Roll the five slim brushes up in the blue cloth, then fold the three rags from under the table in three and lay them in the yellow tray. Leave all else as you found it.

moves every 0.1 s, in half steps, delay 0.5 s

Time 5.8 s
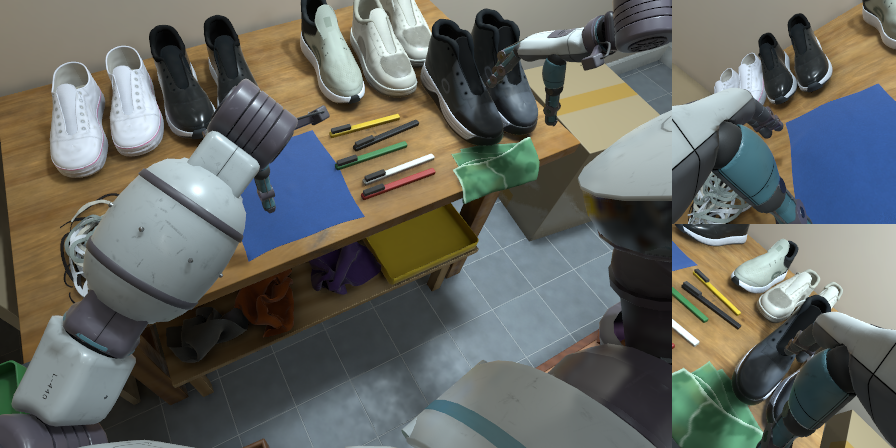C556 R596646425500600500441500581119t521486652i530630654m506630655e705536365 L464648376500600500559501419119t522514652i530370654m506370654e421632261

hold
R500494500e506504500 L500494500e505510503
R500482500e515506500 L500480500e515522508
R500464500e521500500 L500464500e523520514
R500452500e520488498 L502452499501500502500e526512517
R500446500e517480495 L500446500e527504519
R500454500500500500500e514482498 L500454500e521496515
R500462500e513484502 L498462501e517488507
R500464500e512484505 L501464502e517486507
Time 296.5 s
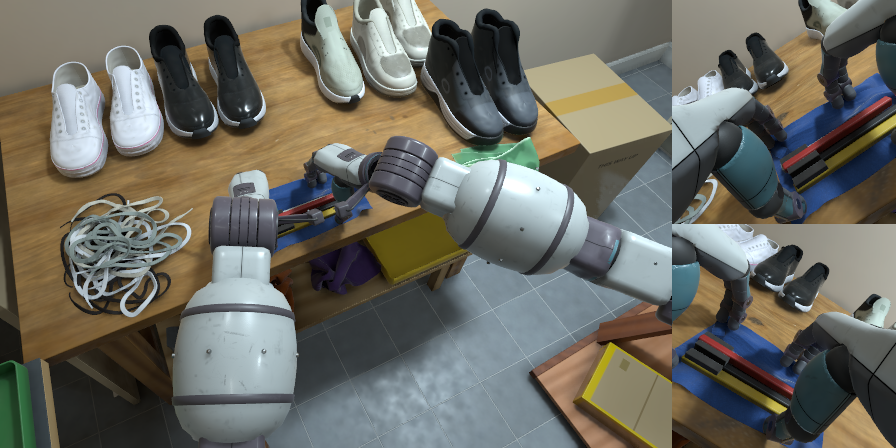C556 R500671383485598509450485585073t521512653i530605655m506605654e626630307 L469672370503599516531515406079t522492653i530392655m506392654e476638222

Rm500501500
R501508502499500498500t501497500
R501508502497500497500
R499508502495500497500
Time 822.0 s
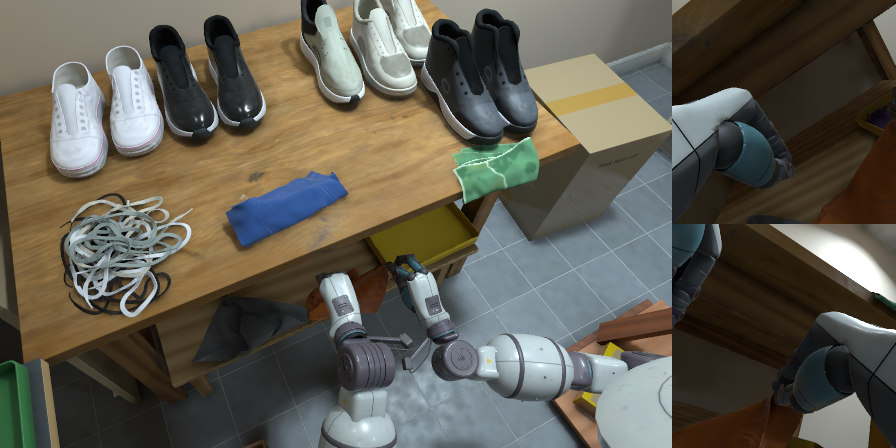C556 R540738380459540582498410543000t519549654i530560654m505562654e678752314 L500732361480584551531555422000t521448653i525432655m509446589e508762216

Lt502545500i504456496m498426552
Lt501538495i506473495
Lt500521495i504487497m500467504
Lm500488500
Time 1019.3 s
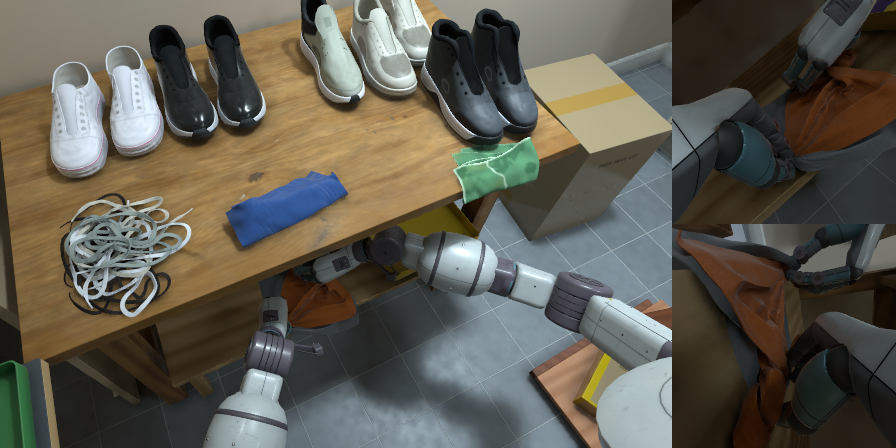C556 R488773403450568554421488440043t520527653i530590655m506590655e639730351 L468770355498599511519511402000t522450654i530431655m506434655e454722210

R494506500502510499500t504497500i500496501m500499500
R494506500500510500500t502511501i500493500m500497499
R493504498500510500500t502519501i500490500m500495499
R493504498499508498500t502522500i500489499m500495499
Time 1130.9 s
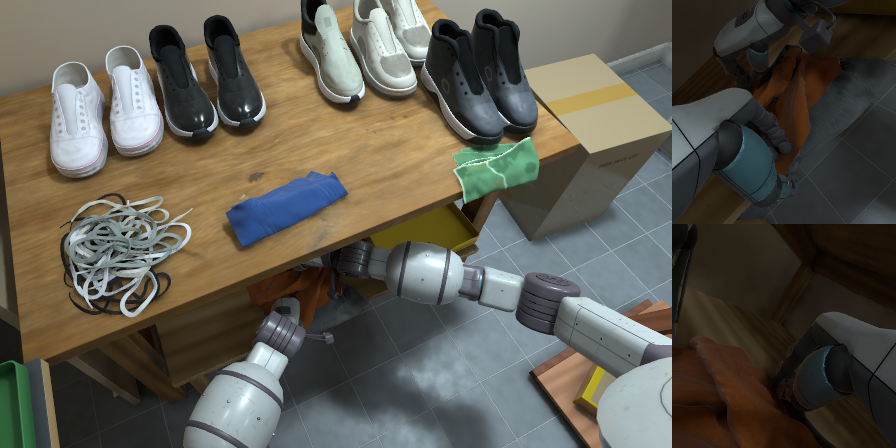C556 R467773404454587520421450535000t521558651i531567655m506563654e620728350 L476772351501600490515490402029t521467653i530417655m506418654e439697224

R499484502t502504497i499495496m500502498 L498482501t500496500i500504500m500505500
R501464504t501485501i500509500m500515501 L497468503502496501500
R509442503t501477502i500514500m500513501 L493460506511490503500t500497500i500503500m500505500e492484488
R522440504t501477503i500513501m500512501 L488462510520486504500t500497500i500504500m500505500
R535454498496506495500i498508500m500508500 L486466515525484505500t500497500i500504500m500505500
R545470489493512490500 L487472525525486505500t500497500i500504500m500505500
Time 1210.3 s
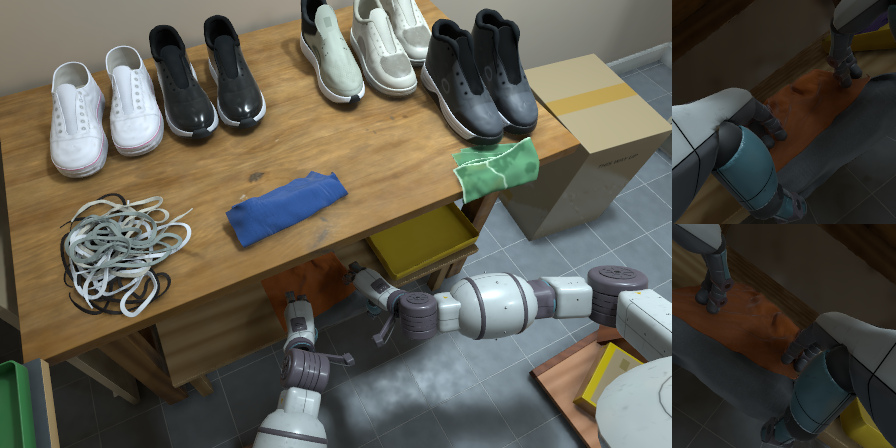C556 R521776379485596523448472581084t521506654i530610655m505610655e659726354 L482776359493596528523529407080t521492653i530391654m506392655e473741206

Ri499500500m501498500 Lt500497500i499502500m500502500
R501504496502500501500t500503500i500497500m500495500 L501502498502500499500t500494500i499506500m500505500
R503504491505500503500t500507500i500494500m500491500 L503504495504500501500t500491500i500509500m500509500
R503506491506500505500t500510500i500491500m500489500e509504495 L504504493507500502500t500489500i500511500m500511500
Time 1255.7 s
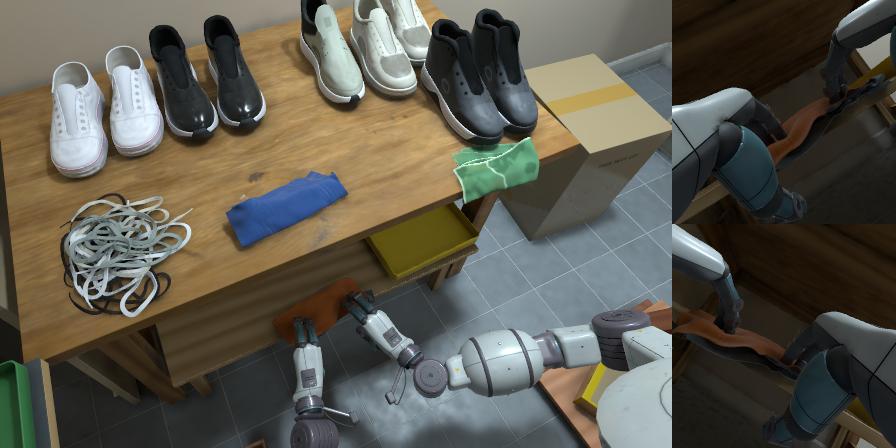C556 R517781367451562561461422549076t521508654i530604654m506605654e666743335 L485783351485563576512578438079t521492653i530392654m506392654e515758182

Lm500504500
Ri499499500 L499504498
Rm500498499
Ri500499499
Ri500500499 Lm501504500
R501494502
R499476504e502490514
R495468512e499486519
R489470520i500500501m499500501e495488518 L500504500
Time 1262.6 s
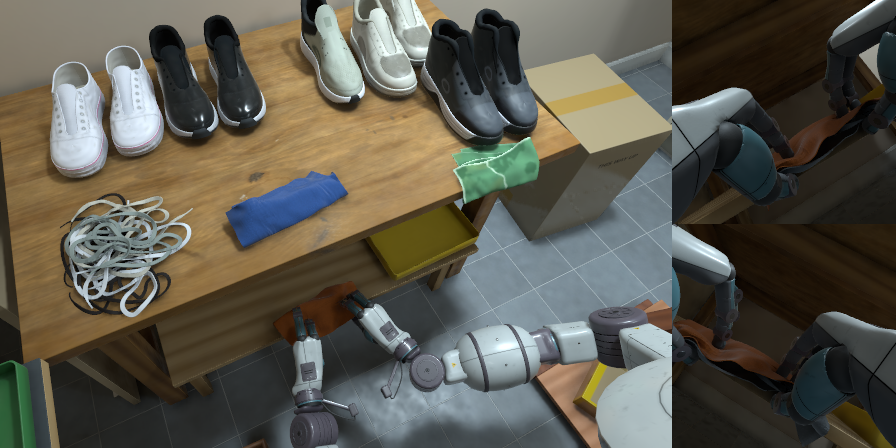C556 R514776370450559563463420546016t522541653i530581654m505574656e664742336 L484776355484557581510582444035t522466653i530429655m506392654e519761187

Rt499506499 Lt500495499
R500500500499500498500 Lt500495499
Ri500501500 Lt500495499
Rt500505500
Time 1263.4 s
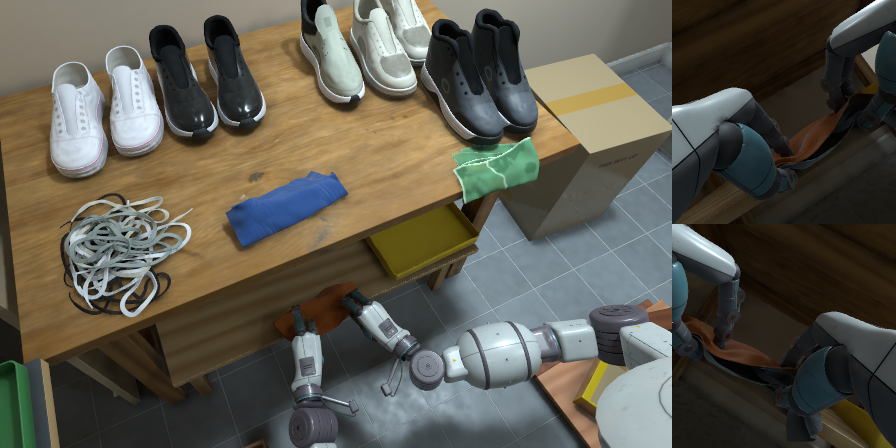C556 R514775370452563560460423549010t521549653i530584654m505575656e665741337 L484776356486563576512578438027t521458653i530429656m506392654e509757185

R499502502t502517493i500490498m501492497 Lt500495500
Rt501514495i500492498
Rt500509497i500497499m500494498 Lt500494499
Rt500506498i500499500 Lt500493499
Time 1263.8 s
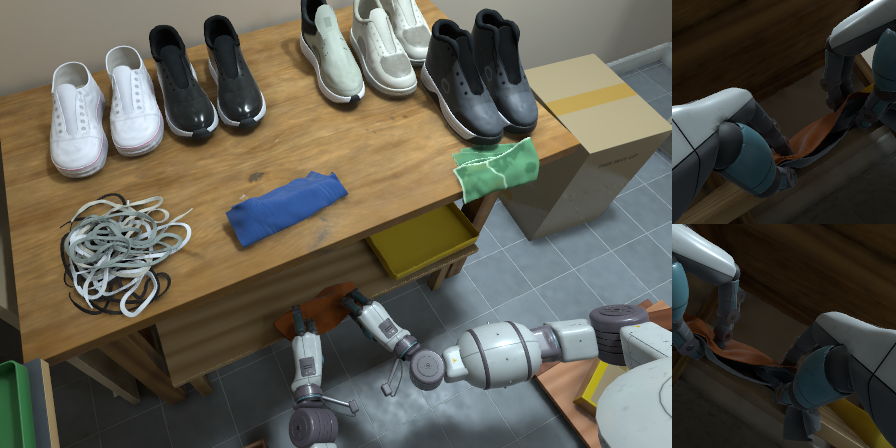C556 R514775370452563560460423549008t521551654i530585654m505575656e665741337 L484776356486563576512578438026t522457654i530429656m506392654e509757185

hold
Ri500499500 Lt500494498i500508497m500502500
Lt501488496i499514496m500505500
Lt502481493i499519494m500508500
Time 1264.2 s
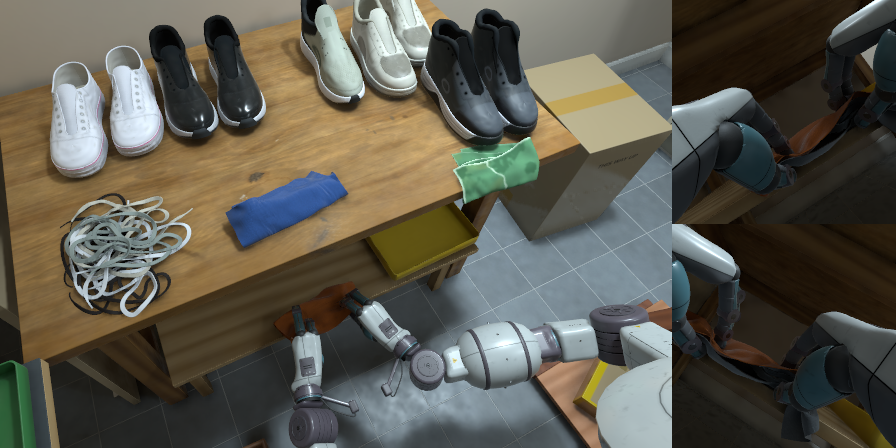C556 R514775370452563560460423549005t522553653i530581654m506575656e665741337 L484776356486563576512578438025t521455654i530428656m506392654e509757185

Lt502481493
L500502500498500501500t502486495i500516495m500502500
L500504500t501491497i499514496m500499500
Lt501490497i499515495
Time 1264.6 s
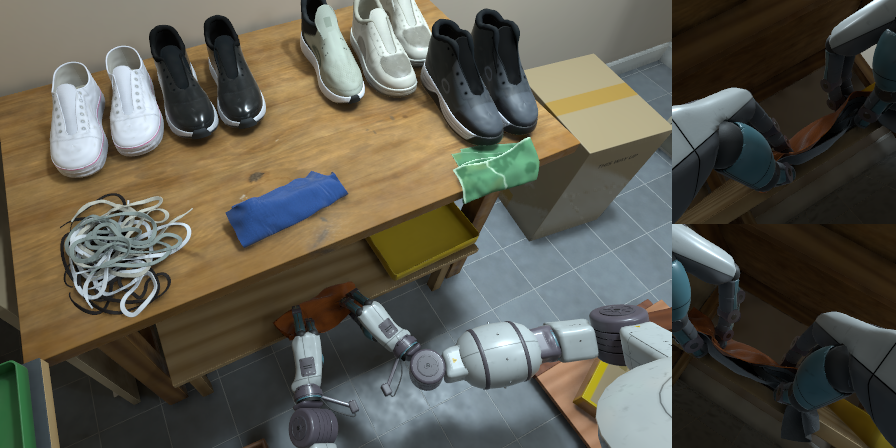C556 R514775370452563560460423549006t522552653i530582654m505575656e665741337 L484776356486563576512578438022t521452654i530428656m506393654e509757185

Lt502489497
Lt502489497
Lt501494498i499511496m500499500
Lt501494498
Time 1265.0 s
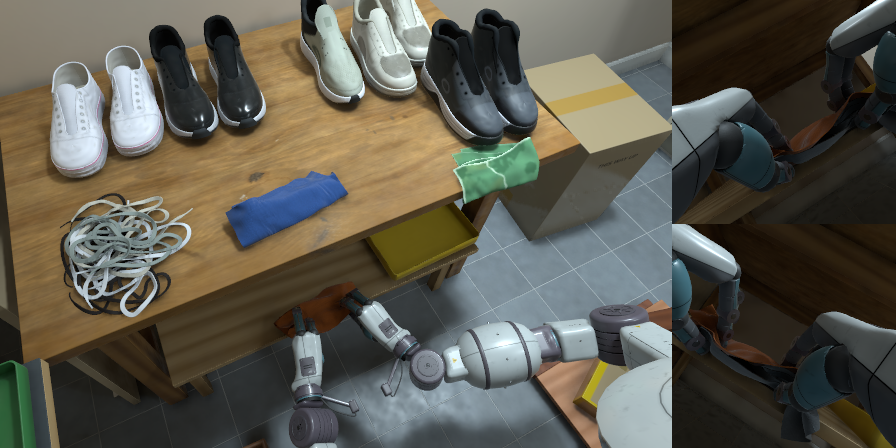C556 R514775370452563560460423549006t522552653i530582654m505575656e665741337 L484775356485563576512578438016t521450653i531428657m506399654e509757185

hold
hold
hold
hold
Li500512497
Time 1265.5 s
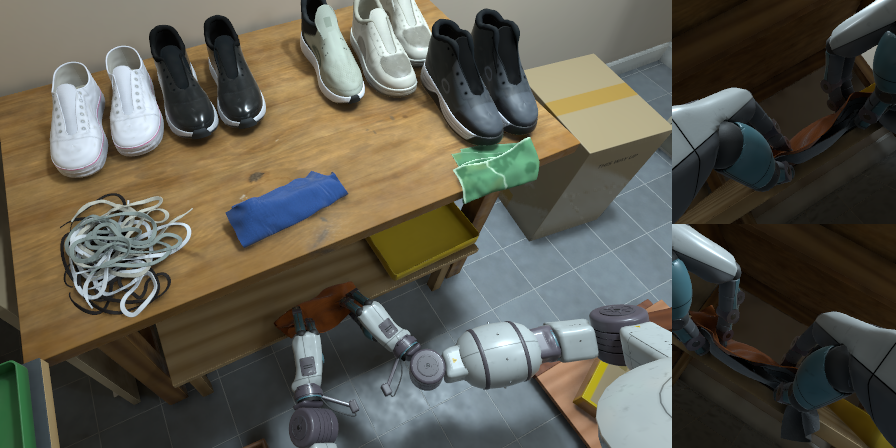C556 R514775370452563560460423549006t522552653i530582654m505575656e665741337 L484775356485563576512578438017t520451653i530428656m506398654e509757185

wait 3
Lt501491497
Lt502490497i499512496
Lt502489497i499513496m500501500
Li499514495
Lt502487496
Lt501491497i499512496
Lt501493498i499511497m500499500
hold
hold
Lt502492497
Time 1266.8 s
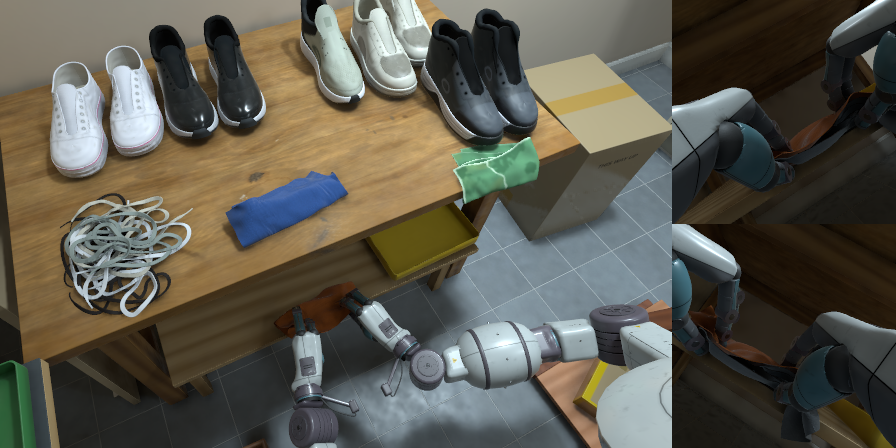C556 R514775370452563560460423549006t522552653i530582654m505575656e665741337 L484775356485563576512578438017t521451654i530429657m506398654e509757185

Lt502490497i499512496
Lt502489497i499513496m500501500
Lt502488497
Lt502487496i499514495
Lt502486496i499515495m500502500
Lt502490497i500513496m500501500
Lt502491497i500512496
Li500513496
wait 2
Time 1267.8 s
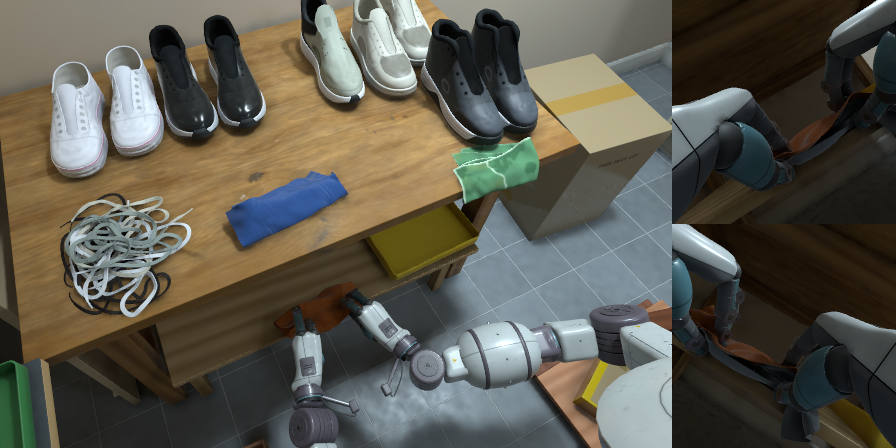C556 R514775370452563560460423549006t522552653i530582654m505575656e665741337 L484775355486563576512578438017t520452654i530429657m506398654e509757185

Lt501491498
hold
hold
hold
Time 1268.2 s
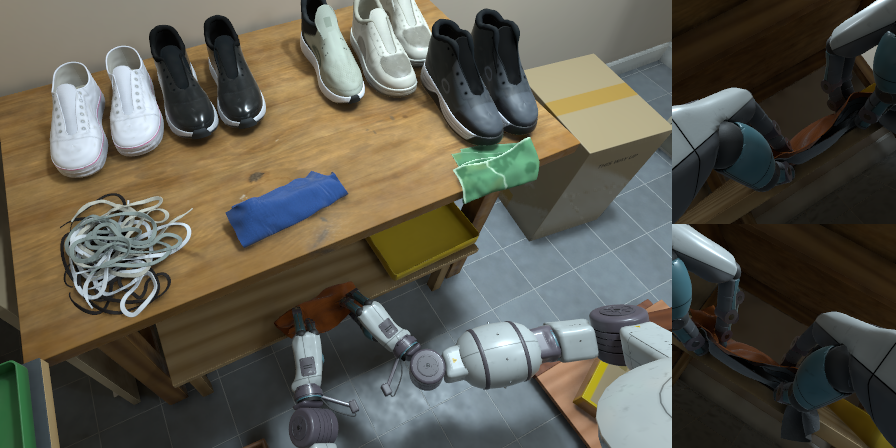C556 R514775370452563560460423549006t522552653i530582654m505575656e665741337 L484775356485563576512578438017t521451654i531429657m506399654e509757185

Lt501490497
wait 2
Lt501499499i499496501m500506501
Lm498505502
Lt500500499i499496501m498505502
Lt501497498i500496500m499505501
Lt501495498i500496501m500505502
Lt501494498m500505501
Li500496500m500505501
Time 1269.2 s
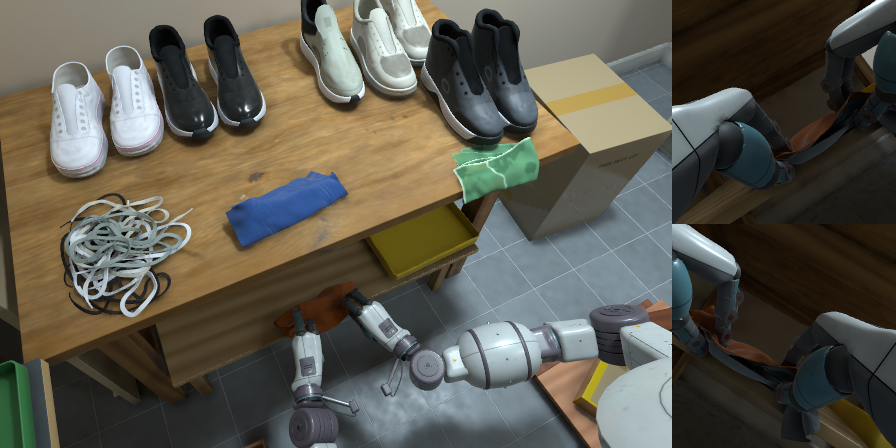C556 R514775370452563560460423549006t522552653i530582654m505575656e665741337 L484776355485563576512577438016t521451653i531425658m506403655e509757185

Lt501494498m500506501
Lt501494497i500502499m501506500
Lt501493497i500506498m501507499
Lt500493497i500507498m501507498
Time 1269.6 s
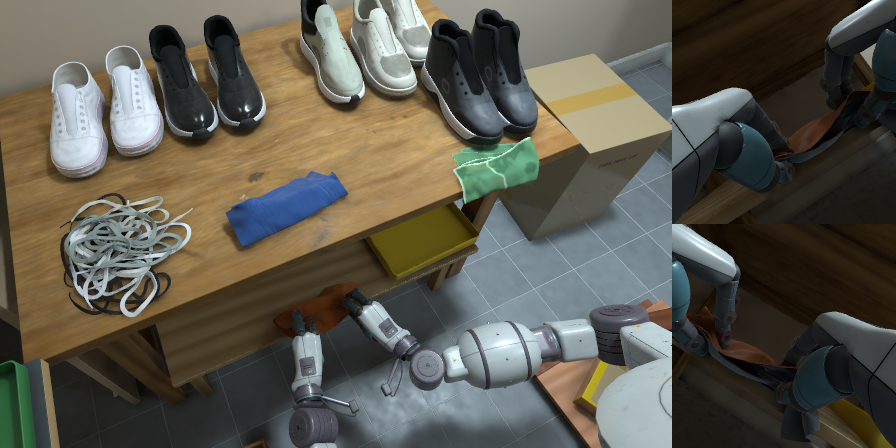C556 R514775370452563560460423549006t522552653i530582654m505575656e665741337 L484776355485563576512577438012t522448652i530421659m504409658e509757185

Lt500492497i500507498m500507499
Lt500491497i499508498m500507499
Lm500507499
Lt500490497m501507498
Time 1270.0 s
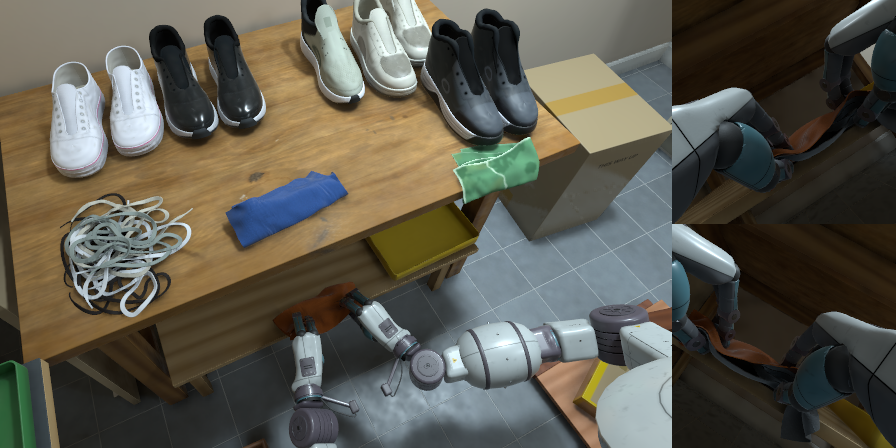C556 R514775370452563560460423549006t522552653i530582654m505575656e665741337 L484776355485564576512577438006t523445651i530422658m505416658e509757185

Lm501508498
hold
Lt499490496m500508498
Lm500509497
Lt498491496
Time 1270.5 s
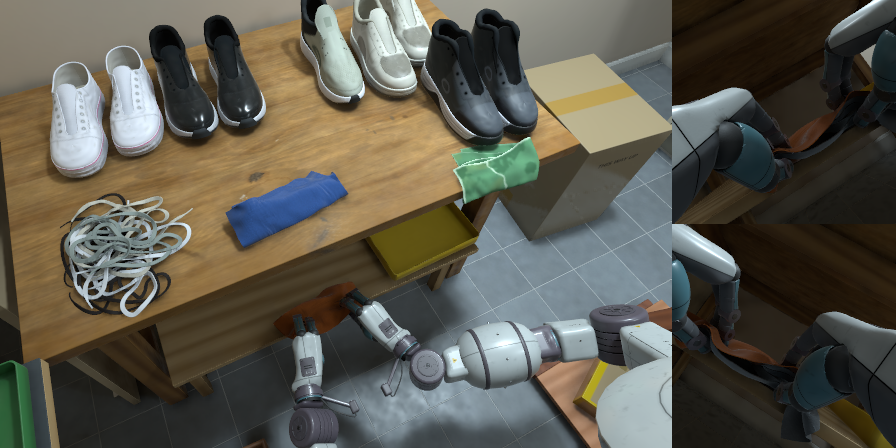C556 R514775370452563560460423549006t522552653i530582654m505575656e665741337 L484776355485564576512577438002t522445651i530424657m505422657e509757185

hold
Lt498492496
hold
R499496502501500502500e498496507 L499496502t498491496
R499488502 L499490502502500501500t498490496
R499478502502500501500 L499480502504500501500t498489495
R499470502505500503500 L497470503506500500500t498487495
R499466502 L498466501504500501500t500495499
R499466502503500503500t500508497i500497499e501492510 L498468501504500501500t501498500
R499466502503500503500t500509497e501490510 L499466502504500501500t501499500
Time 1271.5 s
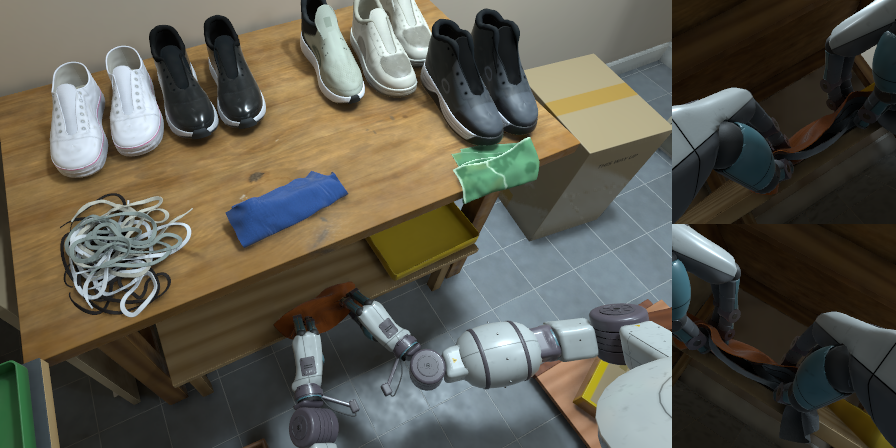C556 R514774370451563561461422549006t522551654i530582654m506574655e665741337 L484775355485563576512577438001t522446651i530424657m505426657e508757185

R499468502503500503500e500492508 L497468505
R499468502503500503500e500492508 L499466504502500501500
R499468504 L499468502504500501500
R497468505502500501500 L497468503
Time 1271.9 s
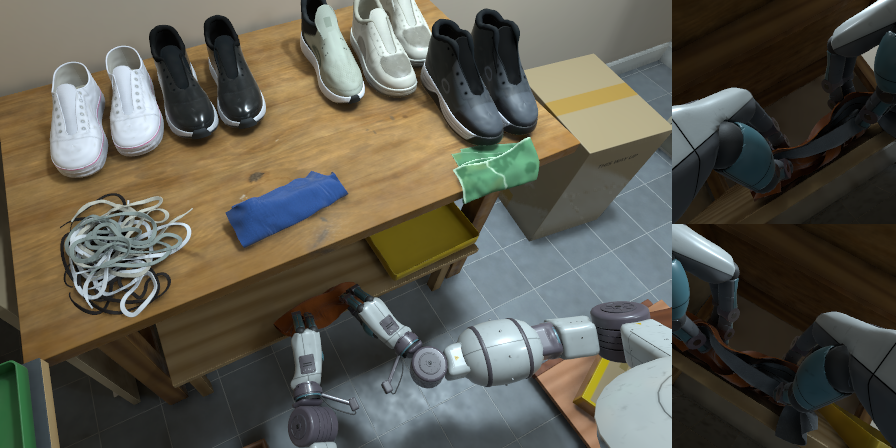C556 R514767371450560562462420547005t522552653i530582654m506574655e665740339 L484768356485560578511580441001t522446651i530424657m505426657e508757185

R497466505 L497468505502500501500
R497468505502500501500 L499468504502500501500
R500468506e499490511 L499468502
R499468504501500502500e500488513 L497466503502500499500
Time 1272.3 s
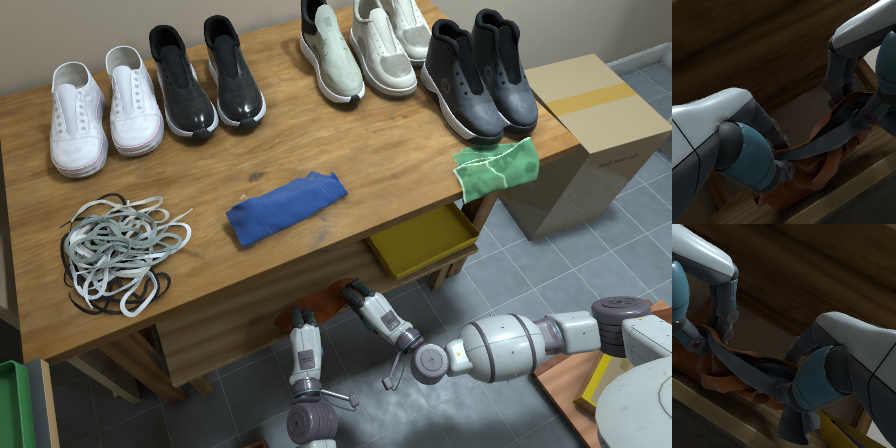C556 R514760371449558563464419546005t522553653i530582654m506574655e665738341 L484761357485558580511581443001t522448652i530426657m505428656e506756185

R497466505501500502500e499490511 L497466505
R497474503e498494507 L497474505502500501500
R499480502502500501500e500496506 L499482502
L501490502
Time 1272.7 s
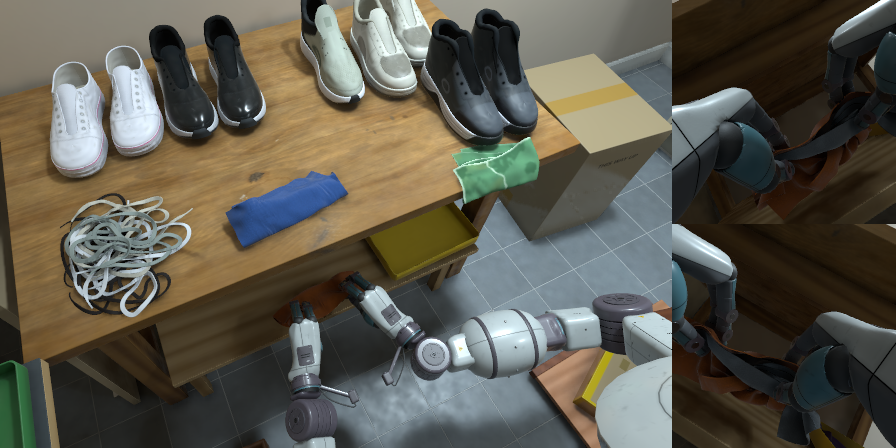C556 R513754372449557564464418544005t522553653i530582654m506574655e665737342 L483755358484557581511582444001t522448652i530426657m505428656e504755186

R500496500
hold
hold
hold
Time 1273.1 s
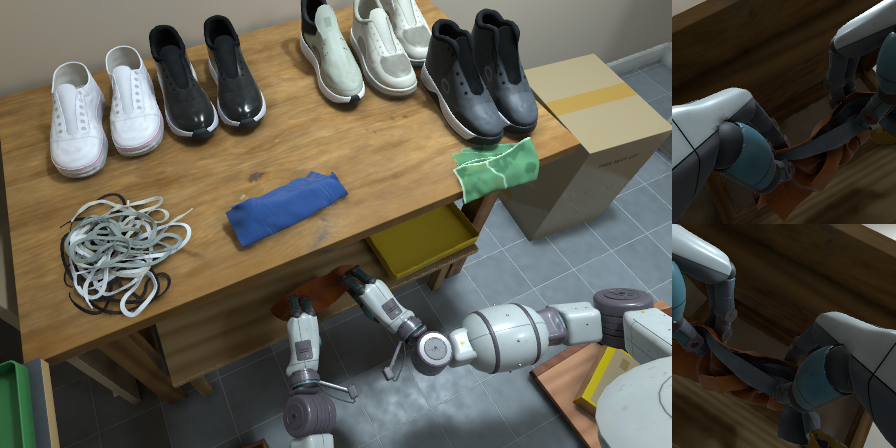C556 R513747373448556565465417544005t522553653i530582654m506574655e665735344 L483748358484556581510583445001t522448652i530426657m505428656e500754187

hold
L499500498
L499498498
hold
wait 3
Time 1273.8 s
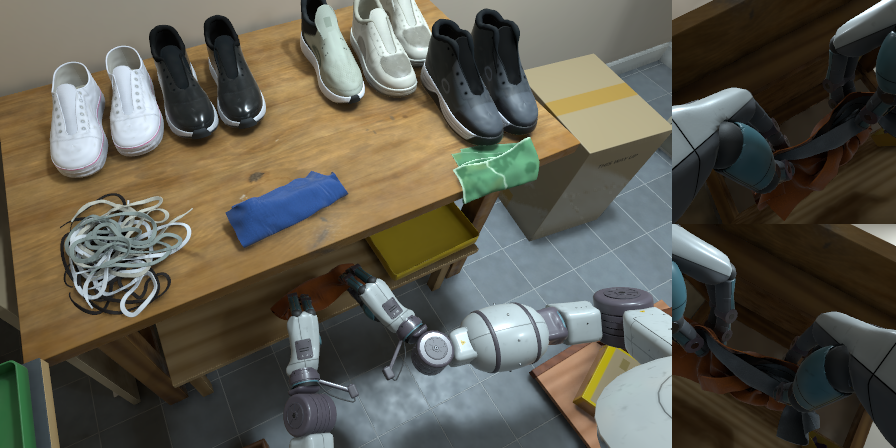C556 R513747373448556565465417543005t522553653i530582654m506574655e665735345 L483748359484556582510583445001t522448652i530426657m505428656e499754187

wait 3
Re501508489
Re505526469
Re507538454
Rt500509497e507542448
R500500500500500500500t500508498e505542446
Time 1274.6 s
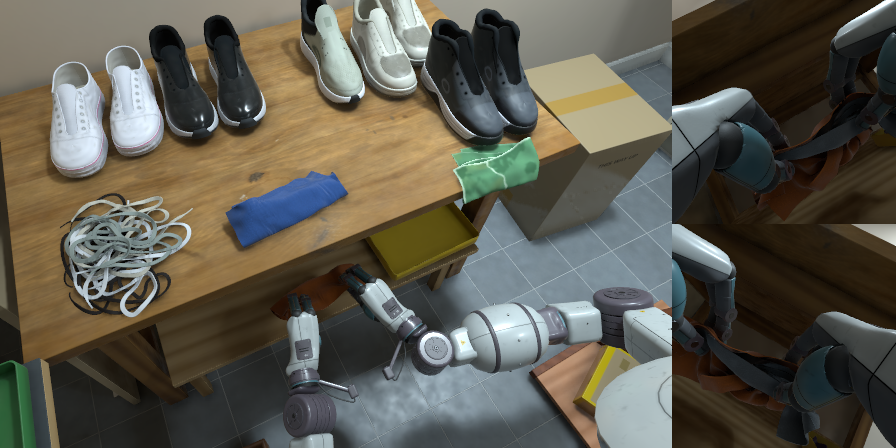C556 R513747373448556565465417543005t522553653i530582654m506574655e665735345 L483747358484556582510583445001t522448652i530426657m505428656e499754187

Rt500509497e502542443
Rt500511496i500496499m500494497e499540442
Rt500509497e499538440
Ri500497499e497532449
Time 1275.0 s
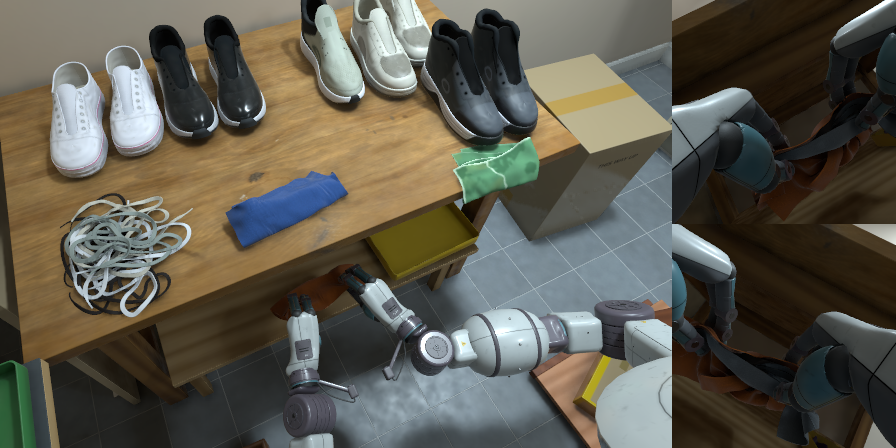C556 R513747373448556565465417543005t522553653i530582654m506574656e666739339 L483747358484556582510583445001t522448652i530426657m505428656e499754187

Rt500511496i500495499
Rt500510496i500496499m501494498
Rt500508497i500498499m501495498
R500500500
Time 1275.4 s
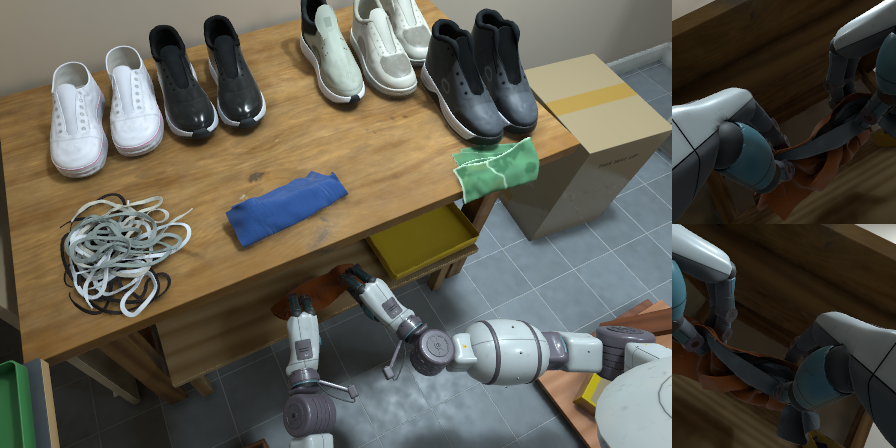C556 R513747373448556564465417544004t522553653i530582654m505574655e666748328 L483747358484556582510583445001t522448652i530426657m505428656e499754187

hold
hold
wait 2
R513500509500502500500 L513498509500502500500
R526498517 L526498517
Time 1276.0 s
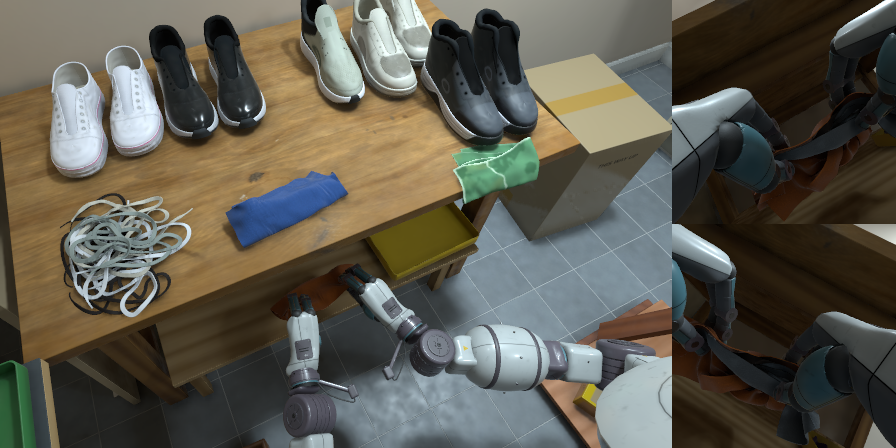C556 R513747373448556565465417543005t522553653i530582654m506574655e666752321 L483747358484556582510583445001t522448652i530426657m505428656e499754187

R539498526500502500500 L537496526500504500500
R547498532500504500500 L547496532500506500500
R551496537e544484508 L550496535500506500500
R551496537500504500500e545480512 L553498536500506500500
R551498537500506500500e543480510 L551496537500506500500
R551498537500506500500e542482506 L549496538500506500500
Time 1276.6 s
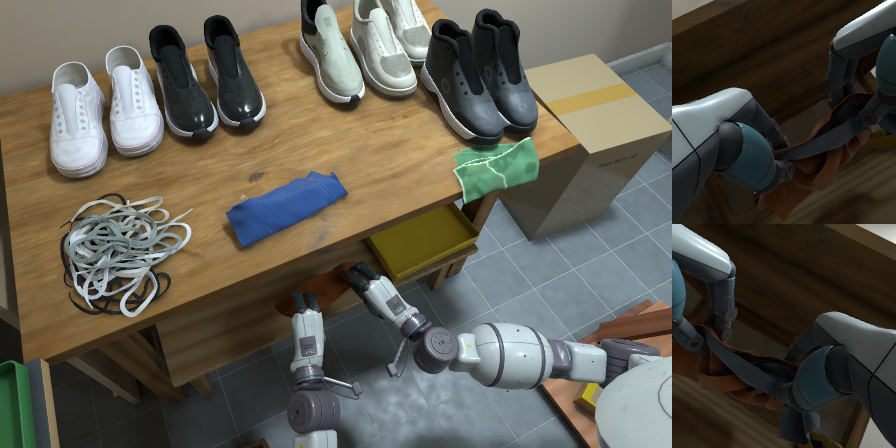C556 R517747375449556565465417544005t522553653i530582654m506574655e668751321 L487747361485556582510583445001t522448652i530426657m505428656e500754188

R549498540500506500500e539482505 L549498540
R547500540e537482506 L549500540499504498500
R547500540500504500500e537482506 L547500540499506498500
R547500540500506500500e535480504 L546500541500506500500
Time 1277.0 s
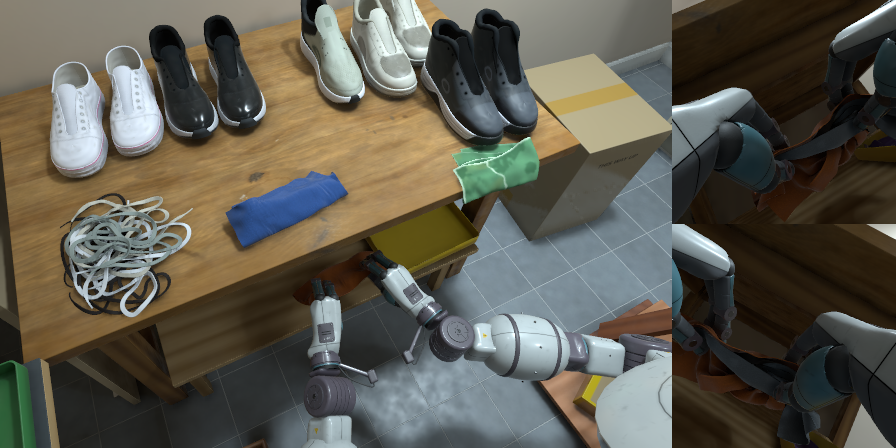C556 R528746383451556567466417545005t522553653i530582654m506574655e677748322 L497747368489556582507583445001t522448652i530426657m505428656e501757195

R546500543500506500500e533480505 L548498542
R546500543500506500500e533480505 L548498542500504500500
R546502541500506500500e532482503 L547502540500506500500
R548500542500506500500e532480503 L546498541
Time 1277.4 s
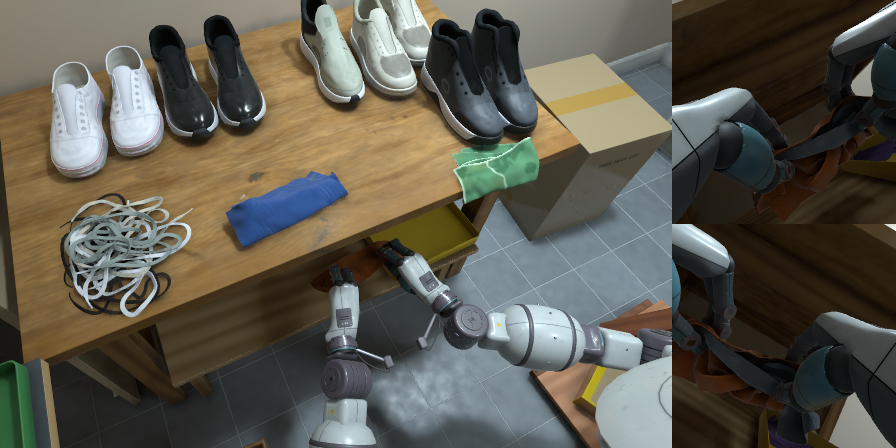C556 R540746392453556568468417546005t522553653i530582654m506574655e688743324 L509746378492556582506583444001t522448652i530426657m505428656e504760206

R548500542500506500500e532480503 L546500541500504500500
R546500543 L546498543500504500500
R544500543500504500500 L544500543500504500500
R545502545500504500500 L545500545500504500500
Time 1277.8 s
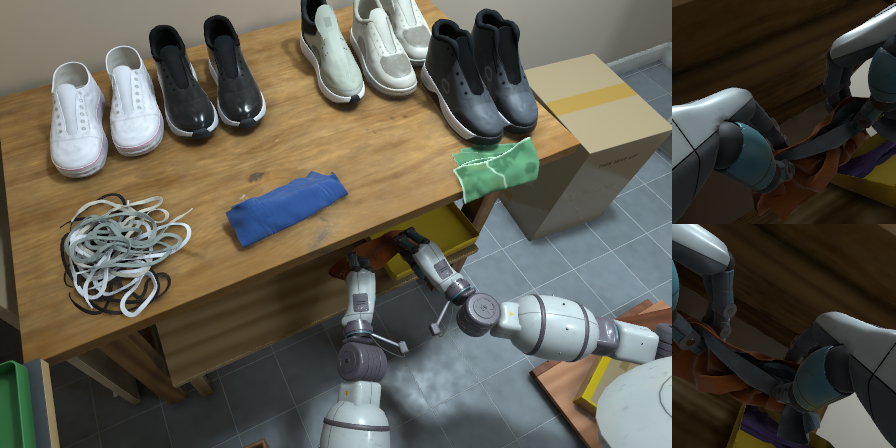C556 R548746400456556570470417547005t522553653i530582654m506574655e693740325 L518746385494556583504583444001t522448652i530426657m505428656e507761214

R541504546500504500500e523478508 L543502546
R542502548499504498500 L539500547498504501500
R540502549 L542502548
R539502547499502498500 L540502549e517498551
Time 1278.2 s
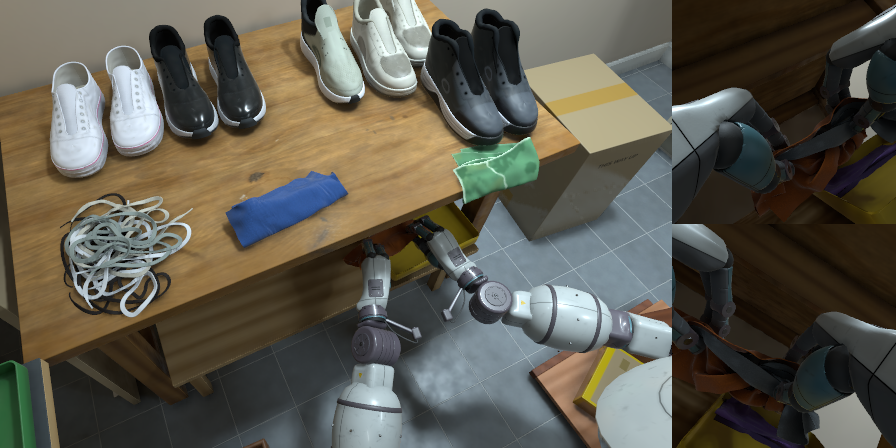C556 R559746409458556571472417548005t522553653i530582654m506574655e700735325 L528746394496556583502583444001t523448652i530426657m505428656e511763223

R540502549498504501500 L542502548499502498500e519498551
R537502547 L537500545499504498500e519496549
R530502537500502500500 L530500537
R523500527 L520500525
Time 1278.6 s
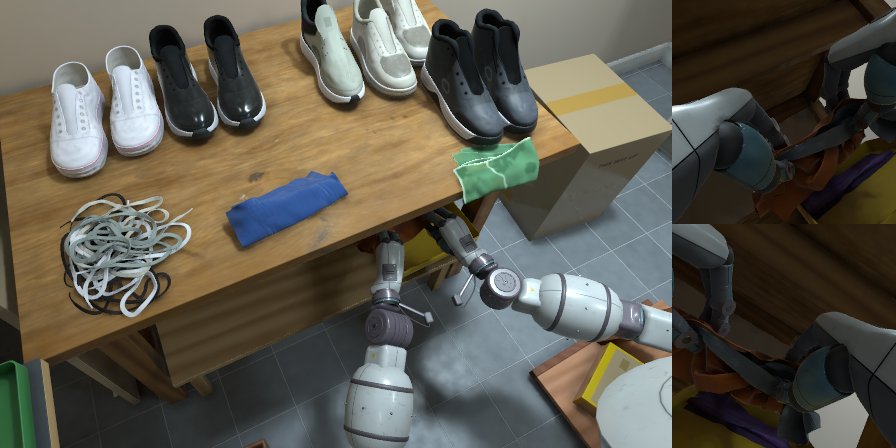C556 R569746420460557572472418549005t522553653i530582654m506574655e706730327 L539746405498557582500582443001t523448652i530426657m505428656e517763236

R510500514 L512500513
L503500503
hold
hold
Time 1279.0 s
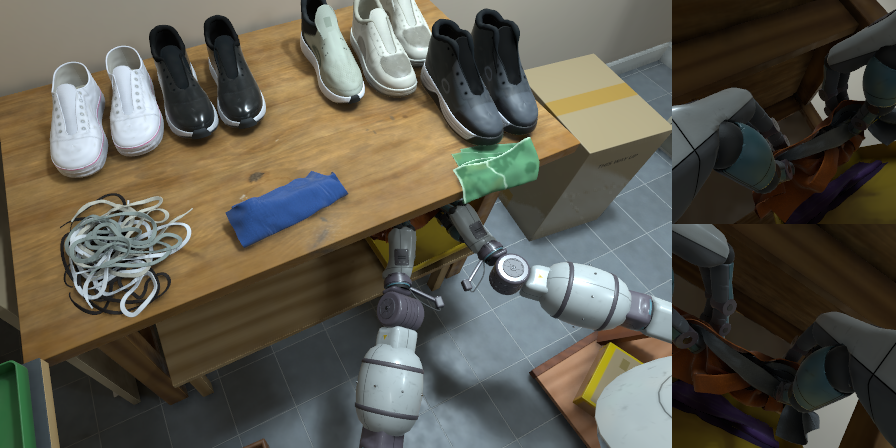C556 R577747429461557573473418550005t522553653i530582654m506574655e709727328 L547747415500557582500582443001t523448652i530426657m505428656e522763246

hold
hold
hold
hold
